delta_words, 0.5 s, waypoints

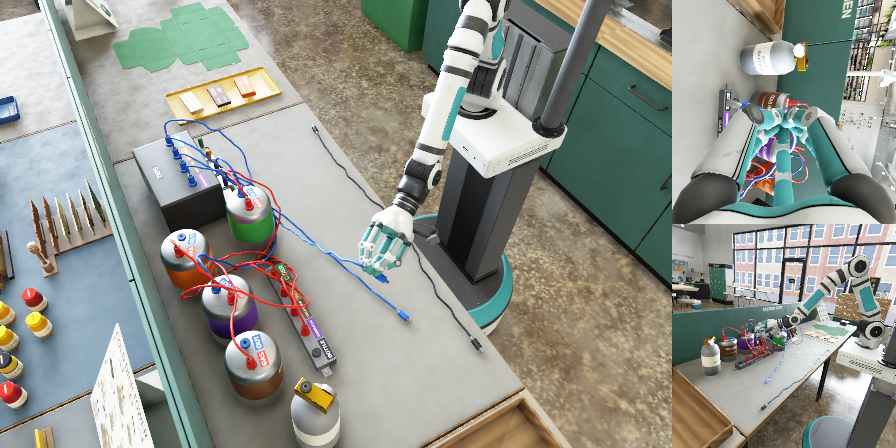R 78 977 664, -47 46 -75, -86 -42 29, 7, tips 0 -11 146, 5 -2 142, 8 8 145, -8 9 145, -13 -3 145. Base. Camera 1285, 0 78 63, 100 0 0

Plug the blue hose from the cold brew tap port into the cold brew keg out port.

R left 30 up 64 near 25 tipnear 2 ccw 2 tipleft 29 open 3t500518487i482506485m483480481r517479481l525507482 B500500500
